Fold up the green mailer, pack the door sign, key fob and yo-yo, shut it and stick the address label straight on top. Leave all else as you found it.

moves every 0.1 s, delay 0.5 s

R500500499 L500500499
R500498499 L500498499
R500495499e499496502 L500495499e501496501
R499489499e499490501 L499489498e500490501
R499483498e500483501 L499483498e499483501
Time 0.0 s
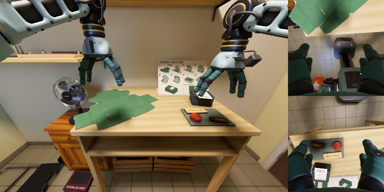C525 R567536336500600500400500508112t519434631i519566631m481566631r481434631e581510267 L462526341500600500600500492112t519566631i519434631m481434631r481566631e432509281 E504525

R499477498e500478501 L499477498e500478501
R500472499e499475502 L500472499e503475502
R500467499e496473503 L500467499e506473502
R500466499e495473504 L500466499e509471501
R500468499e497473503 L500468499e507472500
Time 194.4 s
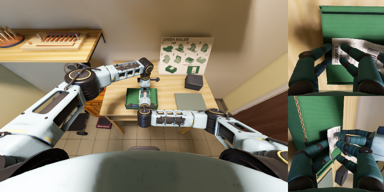C558 R500641335502557582501418557009t519480628i519505626m481505626r481483628e575605283 L500648355500600500499500400017t519516631i519483632m481482632r481516631e445573306 E500558

hold
R500500500r500499500 Li500496501m500498501
L498506499499500500500
Lm500499501
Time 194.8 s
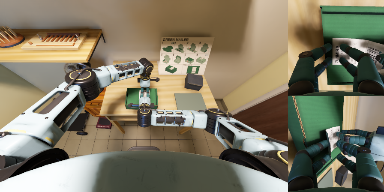C558 R500641336502557582501418557015t519478630i519509630m481509630r481479630e575605284 L500648356500600501499501400016t519516631i519484631m481483632r481516631e445573307 E500558

Ri500501500m500501500
hold
R499501501r500499500 Lt500500499i500497501
hold
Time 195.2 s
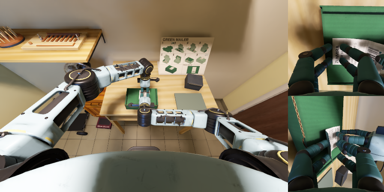C558 R500641336502557582501418557016t519478631i519510630m481510630r481479631e575605284 L500648356500600501499501400016t519516631i519484631m481483631r481516631e445573306 E500558

Lm500500501
hold
Lt500500501
hold
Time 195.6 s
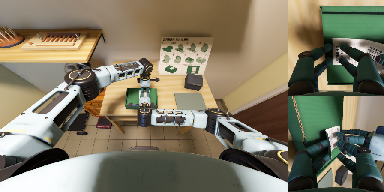C558 R500641336502557582501418557017t519478631i519511630m481511630r481479630e575605284 L500648356500600501499501400016t519516631i519484631m481483631r481516631e445573307 E500558

hold
hold
R500499501 Lm500500501
hold
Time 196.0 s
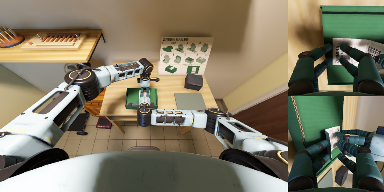C558 R500641336502557582501418557017t519478631i519511630m481511630r481479630e575605284 L500649356500600501499501400015t519515630i519484631m481484631r481516631e445573306 E500558

Li500497502
hold
R499499501 Lm500501501
hold
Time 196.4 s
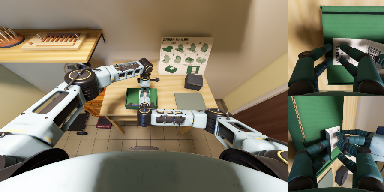C558 R500641336502557582501418557017t518478631i519511630m481511630r481479630e575605284 L500648356500600501498501400016t519515631i519484631m481484631r481516631e445573306 E500558

Li500497501
Lt500500499
hold
hold
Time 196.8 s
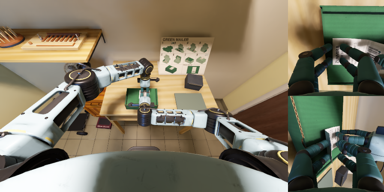C558 R500641336502557582501418557017t518478631i519511630m481511630r481478630e575605284 L500648356500600501498501400015t519516631i519484631m481484631r481516631e445573306 E500558

hold
Lt500500501
R500499499t500499500
Rt500497500i500503500m500503500r500497500
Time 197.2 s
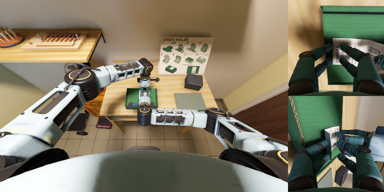C558 R500641336502557582501418557017t518478631i519511630m481511630r481478630e575605284 L500648356500600501499501400015t519516631i519485631m481484631r481516631e445573306 E500558

R500499499t500495500i500505500m500505500r500495500
Rt500486500i500520500m500520500r500485500
Rt500476500i500526501m500526501r500476500
Rt500476499i500523500m500523500r500474499
Rt500480498r500478498
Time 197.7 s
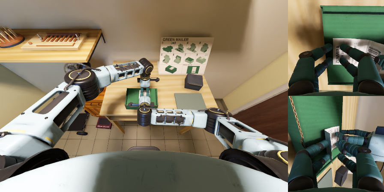C558 R500641336502557582501418557017t518478631i519511630m481511630r481478630e575605284 L500648356500600501499501400015t519516631i519485631m481485631r481516631e445573306 E500558

Ri500509500m500508500r500486498
R499500497t500496500i500498500m500498500r500498500 Lt500500499
R499501493t500509501i500487499m500487499r500515501 Li500496501r500501500
R499501487t500519500i500475495m500476495r500529499
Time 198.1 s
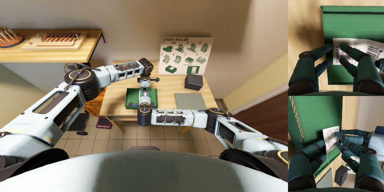C558 R500640336502557582501418557053t518461631i519530631m481530631r481463631e575605284 L500648356500600501498501400015t519516631i519485631m481484631r481516631e445573306 E500558

R499500483t500525498i500467490m500468490r500538495
R499499479t500514499i500481495m500481495r500523497 Li500495502m500499501
R499498477t500497501i500519504m500519504r500491501 Lt500500501m500498501
R500498478t500487501i500532506m500531506r500474502 Lm500498501
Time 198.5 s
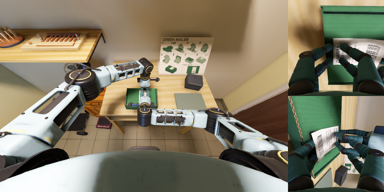C558 R500640336502557582501418557069t519451630i519536631m481536631r481451630e575605283 L500648356500600501498501400015t519516631i519485631m481485631r481515631e445573306 E500558

R500497481t500488501i500530505m500529505r500471502
R500498486r500477499
Rr500485498e500499501 Lm500498501
Rr500492499
